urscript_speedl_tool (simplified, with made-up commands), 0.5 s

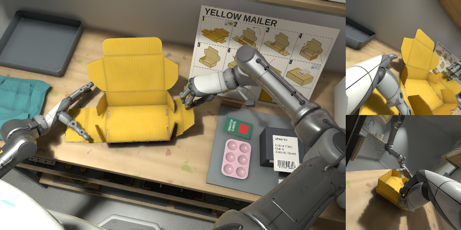R 70 871 463, -39 92 -4, -91 -40 -9, 0, tips 17 41 133, 25 56 135, 6 55 134, -10 44 68. L -248 920 447, 93 38 -5, -6 0 -100, 104, tips 7 27 126, 29 -155 105, 5 -169 107, -19 -156 105. Base. Camera 969, 2 90 44, 100 -2 0

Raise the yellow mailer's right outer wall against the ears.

right: speedl(in_tool([0.049, 0.020, 0.009, 0.00, -0.12, 0.27]), a=5)
right: rq_move(255)
right: set_thumb([0.000, 0.000, 0.000])
right: set_index([0.000, 0.000, 0.000])
right: set_middle([0.000, 0.000, 0.000])
right: set_ring([0.000, 0.002, -0.010])
left: speedl(in_tool([0.000, 0.001, 0.000, 0.00, 0.00, 0.00]), a=5)
left: rq_move(0)
left: set_thumb([0.000, 0.000, 0.000])
left: set_index([0.000, 0.000, 0.000])
left: set_middle([0.000, 0.000, 0.000])
left: set_ring([0.000, 0.000, 0.000])
set_base([0.000, 0.000, 0.000])
